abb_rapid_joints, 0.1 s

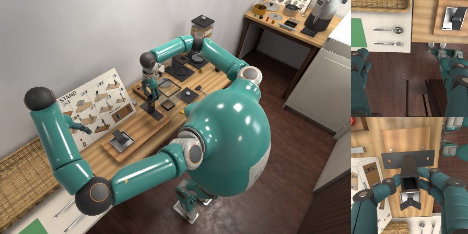R joints 106 31 -71 95 98 -93 -93, 407 43 229, -1 0 -100, -100 -1 1, 22, tips 0 -19 145, 12 19 147, -12 20 146. L joints -31 109 67 93 -69 110 -75, 333 494 379, 0 -1 -100, 0 -100 1, 126, tips 0 75 145, 12 -74 147, -12 -74 147. Torso joints 469. Base. Camera -196 552 1059, 40 -48 -79, -73 -68 4
T_ROB_R: MoveAbsJ [105.6,30.6,-70.8,94.9,97.6,-92.7,-93.4], vmax, fine, tool0;
T_ROB_R: g_MoveTo 21.7;
T_ROB_R: Set_thumb [0.0,-19.2,144.7];
T_ROB_R: Set_index [11.5,19.5,146.5];
T_ROB_R: Set_middle [-11.5,19.8,146.3];
T_ROB_L: MoveAbsJ [-30.9,108.5,66.6,93.3,-69.1,110.5,-74.5], vmax, fine, tool0;
T_ROB_L: g_MoveTo 126.1;
T_ROB_L: Set_thumb [0.0,75.1,145.4];
T_ROB_L: Set_index [11.5,-74.1,146.5];
T_ROB_L: Set_middle [-11.5,-74.1,146.5];
Set_torso [468.7];
Set_base [0.0,0.0,0.0];

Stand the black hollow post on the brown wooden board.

T_ROB_R: MoveAbsJ [102.8,29.6,-73.3,94.0,94.2,-89.7,-94.5], vmax, fine, tool0;
T_ROB_R: g_MoveTo 6.8;
T_ROB_R: Set_thumb [0.0,6.3,132.1];
T_ROB_R: Set_index [11.5,-3.3,137.5];
T_ROB_R: Set_middle [-11.5,-2.1,137.3];
T_ROB_L: MoveAbsJ [-30.9,108.5,66.5,93.3,-69.0,110.4,-74.5], vmax, fine, tool0;
Set_base [0.0,0.1,0.0];
